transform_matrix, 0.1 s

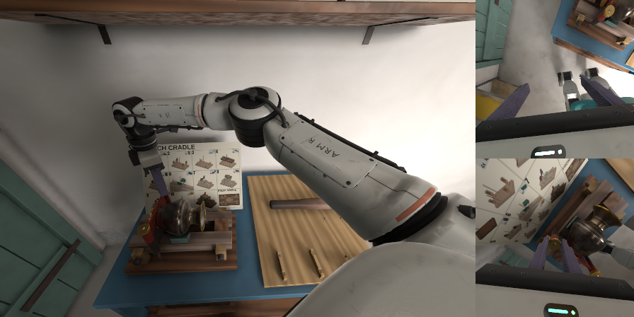R 594 -42 213, 1 -1 -100, -100 0 -1, 30. L 300 230 348, 0 0 -100, 0 -100 0, 128. Base. Head -33 35. Camera 144 -48 599, 69 -45 -58, -54 -84 0
right matrix: 0.002 -1.000 0.007 0.594 -1.000 -0.002 -0.005 -0.042 0.005 -0.007 -1.000 0.213; gripper: 0.030
left matrix: 1.000 0.002 0.000 0.300 0.002 -1.000 0.000 0.230 0.000 0.000 -1.000 0.348; gripper: 0.128
base: 0.000 0.000 0.000
head: -0.576 0.615

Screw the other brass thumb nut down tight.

right matrix: -0.426 -0.905 0.002 0.594 -0.905 0.426 -0.001 -0.042 0.000 -0.002 -1.000 0.213; gripper: 0.001
